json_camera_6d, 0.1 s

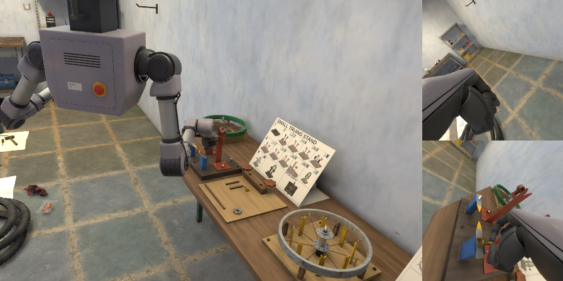R -17 60 1629, 6 88 47, 6 -48 88, 0, tips 15 37 109, 21 53 109, 5 45 62, -12 43 55, -28 40 51. L -722 -194 1696, -6 90 43, 17 43 -89, 0, tips 21 -44 81, 20 -47 125, 5 -44 74, -11 -40 66, -27 -38 60. Base. Camera 871, 6 -90 -42
{"right": {"position": [-0.017, 0.060, 1.629], "rotation": [-0.996, 0.026, 0.087, 0.064, -0.477, 0.877], "gripper": 0.000, "thumb": [0.015, 0.037, 0.109], "index": [0.021, 0.053, 0.109], "middle": [0.005, 0.045, 0.062], "ring": [-0.012, 0.043, 0.055], "little": [-0.028, 0.040, 0.051]}, "left": {"position": [-0.722, -0.194, 1.696], "rotation": [0.984, -0.021, 0.177, 0.169, 0.431, -0.886], "gripper": 0.000, "thumb": [0.021, -0.044, 0.081], "index": [0.020, -0.047, 0.125], "middle": [0.005, -0.044, 0.074], "ring": [-0.011, -0.040, 0.066], "little": [-0.027, -0.038, 0.060]}, "base": [0.000, 0.000, 0.000]}

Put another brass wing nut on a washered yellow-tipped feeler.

{"right": {"position": [-0.017, 0.060, 1.629], "rotation": [-0.996, 0.027, 0.087, 0.064, -0.477, 0.877], "gripper": 0.005, "thumb": [0.015, 0.030, 0.109], "index": [0.022, 0.061, 0.109], "middle": [0.005, 0.044, 0.065], "ring": [-0.012, 0.042, 0.058], "little": [-0.028, 0.039, 0.053]}, "left": {"position": [-0.722, -0.194, 1.696], "rotation": [0.984, -0.021, 0.177, 0.169, 0.432, -0.886], "gripper": 0.000, "thumb": [0.021, -0.044, 0.081], "index": [0.020, -0.048, 0.125], "middle": [0.005, -0.043, 0.075], "ring": [-0.011, -0.040, 0.066], "little": [-0.027, -0.037, 0.060]}, "base": [0.000, 0.000, 0.000]}
